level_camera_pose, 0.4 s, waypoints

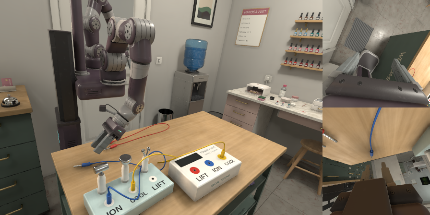R -214 417 585, -57 70 -42, 56 -4 -83, 31. L -251 236 1375, 29 96 7, 82 -21 -54, 94. Base. Camera 499, 3 36 93, 100 -9 0
R446604396443570458556496417031 L437559594529596507582479446094 B500500500

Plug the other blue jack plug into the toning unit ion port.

R439616394437570465550501413031
